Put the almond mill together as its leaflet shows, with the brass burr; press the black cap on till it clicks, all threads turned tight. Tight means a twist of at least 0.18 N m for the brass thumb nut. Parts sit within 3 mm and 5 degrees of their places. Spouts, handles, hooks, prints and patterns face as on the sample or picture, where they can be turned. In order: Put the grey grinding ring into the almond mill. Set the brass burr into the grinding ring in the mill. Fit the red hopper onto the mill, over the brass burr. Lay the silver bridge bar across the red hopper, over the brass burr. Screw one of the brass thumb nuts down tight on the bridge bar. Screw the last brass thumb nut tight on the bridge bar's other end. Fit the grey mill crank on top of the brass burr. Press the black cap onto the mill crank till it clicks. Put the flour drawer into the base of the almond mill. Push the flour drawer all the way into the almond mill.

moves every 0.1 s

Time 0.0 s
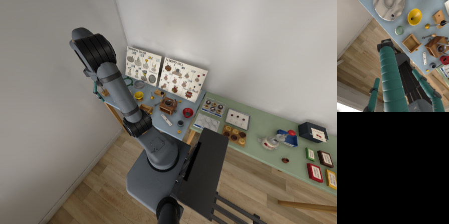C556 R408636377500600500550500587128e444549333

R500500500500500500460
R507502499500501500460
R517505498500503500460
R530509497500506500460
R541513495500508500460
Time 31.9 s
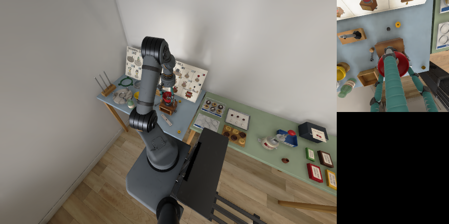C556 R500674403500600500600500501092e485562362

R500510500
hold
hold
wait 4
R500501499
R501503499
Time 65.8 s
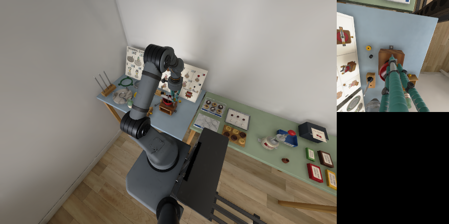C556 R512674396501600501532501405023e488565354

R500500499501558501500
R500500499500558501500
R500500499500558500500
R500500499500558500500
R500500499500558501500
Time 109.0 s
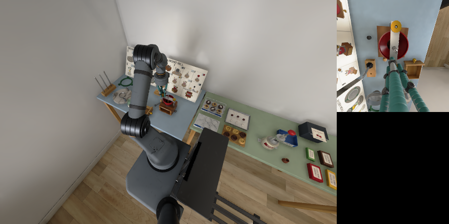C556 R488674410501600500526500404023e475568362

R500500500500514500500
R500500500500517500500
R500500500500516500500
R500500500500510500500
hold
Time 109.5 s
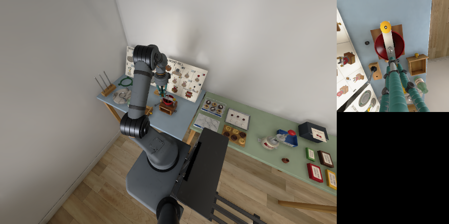C556 R488674410501600500505500400023e475569362

hold
R500500500500501500511
hold
R501500500500501500500
hold
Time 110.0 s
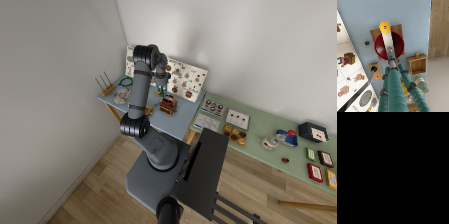C556 R488674410501600500503500400034e475569362

R501499500
R500491500
R499482500
R499475500500499500500
R498475503500497500497
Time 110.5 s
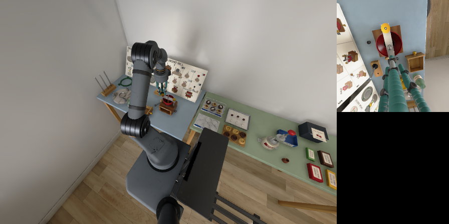C556 R488666410501600501504501400034e475565360

R495489513499490500500
R491508522497482501500
R489525526496473501500
R490536525496466500500
R492542518496463500500
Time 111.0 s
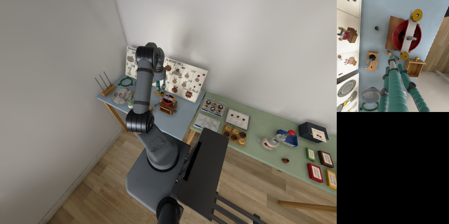C556 R483675421502600494549494413031e475574371

R495545511497464500500
R499544505498469499500
R501540502499475499500
R501529500500485500500
R500519499500495500500
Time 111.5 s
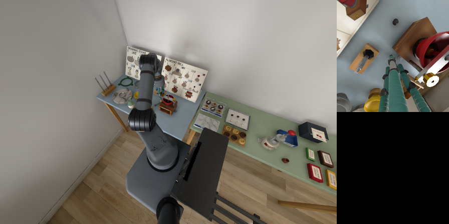C556 R483695423506599491582490443031e474588381

R500509499
hold
hold
R500500499
hold
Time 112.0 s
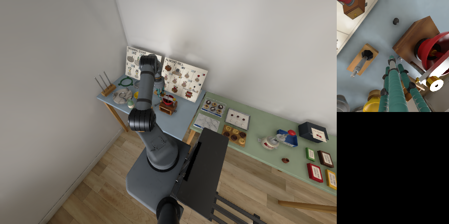C556 R483697423506599491581490443031e474590382

hold
hold
R500507499500499500500
R501514498500498500500
R501519498
R501520498
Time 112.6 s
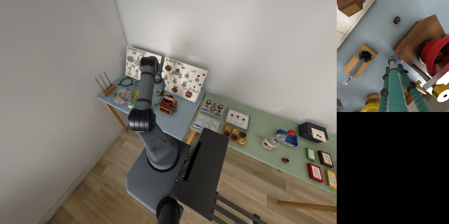C556 R483701423506599491582490444031e474593383

R501517498
R501511499
R501505500
hold
hold
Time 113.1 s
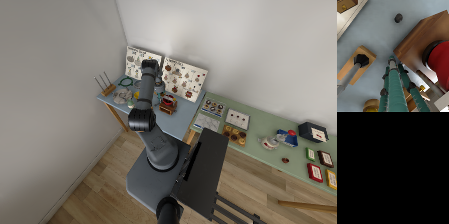C556 R484707422506599492582490444031e474596384

R500500500500500500481
hold
hold
hold
hold
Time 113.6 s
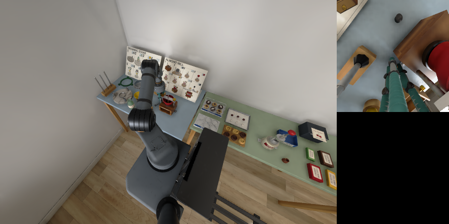C556 R484707422506599492582490444022e474596384

hold
hold
hold
hold
hold
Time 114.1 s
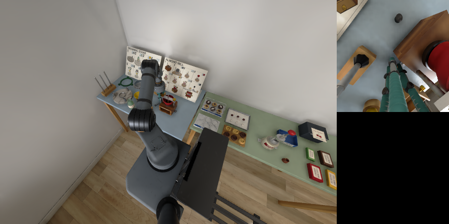C556 R484707422506599492582490444021e474596384

R499490501
R498478502
R497465503
R497456503
R498451504499502500500
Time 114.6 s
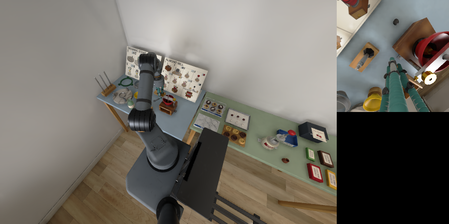C556 R483691424506599492582490444021e474587381

R498450503499506500500
R502451499500513500500
R508452494500520500500
R515457486500526501500
R523463479500529501500
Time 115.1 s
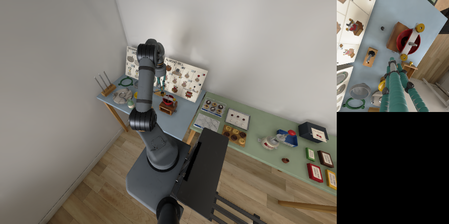C556 R487665420502600492558492419021e476572373

R529472473500530500500
R532479469500531500500
R534487467499530500500
R535493466499529500500
R534499468500526500500
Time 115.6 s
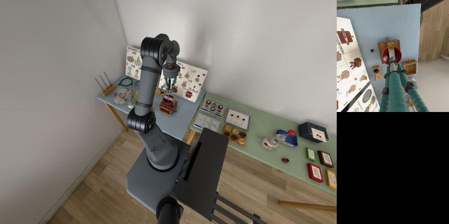C556 R504657402497600493506493400021e485561359

R530503471500521500500
R522506478499514500500
R513507487499508499500
R506505494
hold
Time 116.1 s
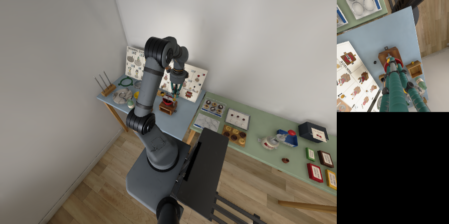C556 R513659393496600493487493401021e490559353

hold
hold
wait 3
R501500501
R503502502
R504503502
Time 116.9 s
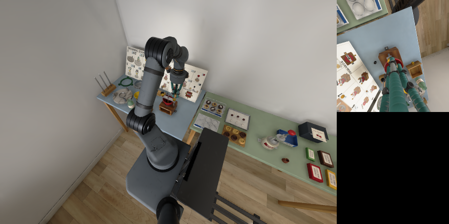C556 R513659394496600493487493401021e490559354

R504503502501500500500
R503502502
R503503502
R502504502
R501504501
